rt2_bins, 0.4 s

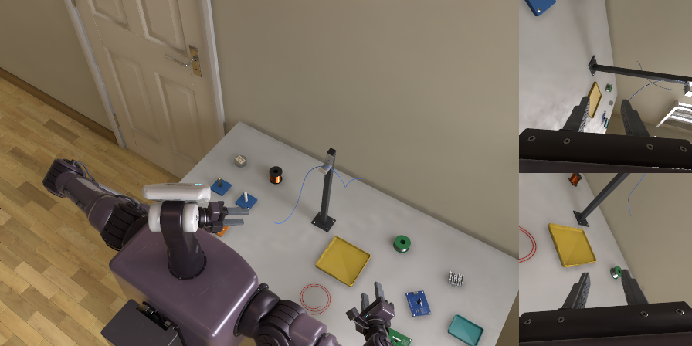R 426 -303 159, 81 45 -36, 53 -33 78, 46. L 423 161 166, 72 -60 -35, 26 -23 94, 46. Base. Camera -256 -438 1539, 49 38 -79, 58 -82 -3

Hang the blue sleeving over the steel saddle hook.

0 127 128 128 128 128 128 149 127 128 128 128 128 128 148 128 128 128
